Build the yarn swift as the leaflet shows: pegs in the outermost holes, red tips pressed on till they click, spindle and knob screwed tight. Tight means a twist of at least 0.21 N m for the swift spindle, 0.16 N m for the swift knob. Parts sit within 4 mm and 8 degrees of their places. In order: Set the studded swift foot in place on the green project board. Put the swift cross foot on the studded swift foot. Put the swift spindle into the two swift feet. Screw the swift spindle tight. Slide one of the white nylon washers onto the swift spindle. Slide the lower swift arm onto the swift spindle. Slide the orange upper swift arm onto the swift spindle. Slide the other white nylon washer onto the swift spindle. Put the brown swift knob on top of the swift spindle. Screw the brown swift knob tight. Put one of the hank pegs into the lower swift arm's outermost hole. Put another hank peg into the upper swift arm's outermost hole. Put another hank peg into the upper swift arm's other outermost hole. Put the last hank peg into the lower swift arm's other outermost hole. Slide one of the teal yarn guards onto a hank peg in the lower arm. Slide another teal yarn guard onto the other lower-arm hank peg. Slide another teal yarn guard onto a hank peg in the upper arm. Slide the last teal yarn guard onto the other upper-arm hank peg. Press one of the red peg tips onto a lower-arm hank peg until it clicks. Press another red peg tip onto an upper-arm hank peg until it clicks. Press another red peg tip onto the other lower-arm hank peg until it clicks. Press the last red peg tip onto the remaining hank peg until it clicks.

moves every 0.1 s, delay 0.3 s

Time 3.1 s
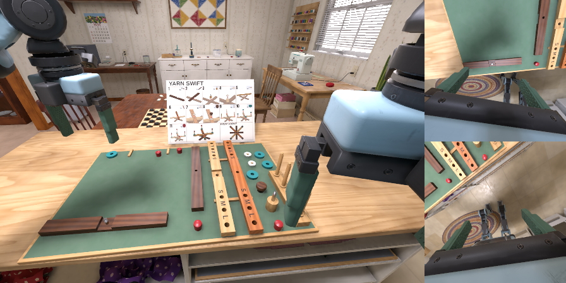C532 R532543275500600500597500476110e604506252 L431549332500600500597500477110e377518283 E514532

hold
E490504
E465515
E432529
E400543
E381551
E378552
E394546
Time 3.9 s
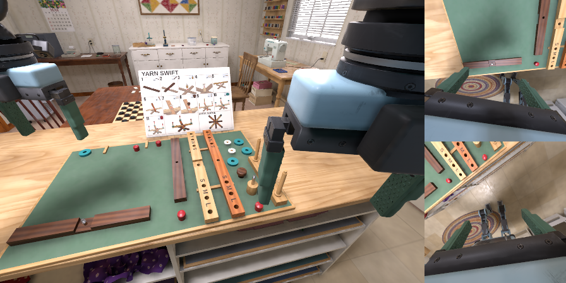C538 R520540283500600500600500500110e596504277 L408547314500600500600500500110e368516254 E500538

E425533
hold
hold
hold
hold
